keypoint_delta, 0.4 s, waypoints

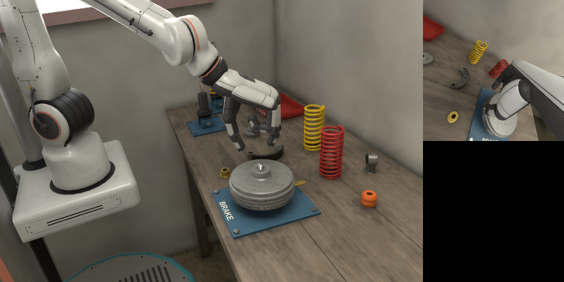R 64 376 703, 1 100 0, 100 -1 9, 31, tips 22 30 177, 22 103 178, 9 62 105, -14 57 94, -30 55 85. Base. Camera 497, -5 46 89, 99 11 0

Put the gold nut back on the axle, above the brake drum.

R472516525513501485490500526t500500500i500500500m500500500r500500500l500500500
